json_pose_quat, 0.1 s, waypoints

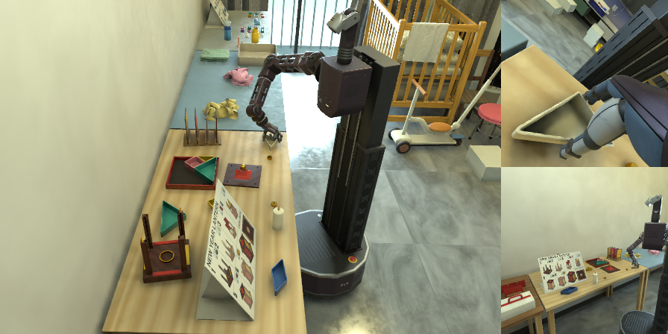R 222 -299 32, 0 -1 -100, -91 42 0, 70, tips 13 -2 105, 19 80 107, 5 82 105, -8 34 55, -18 33 50. Base. Camera 1029 1401 1226, -30 -75 -59, -93 36 2
{"arm": {"position": [0.222, -0.299, 0.032], "rotation": [0.002, 0.538, -0.843, 0.002], "gripper": 0.070, "thumb": [0.013, -0.002, 0.105], "index": [0.019, 0.080, 0.107], "middle": [0.005, 0.082, 0.105], "ring": [-0.008, 0.034, 0.055], "little": [-0.018, 0.033, 0.050]}, "base": [0.000, 0.000, 0.000]}

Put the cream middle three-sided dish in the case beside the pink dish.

{"arm": {"position": [0.222, -0.298, 0.032], "rotation": [-0.001, 0.537, -0.843, -0.003], "gripper": 0.076, "thumb": [0.013, -0.006, 0.104], "index": [0.020, 0.085, 0.105], "middle": [0.005, 0.084, 0.105]}}
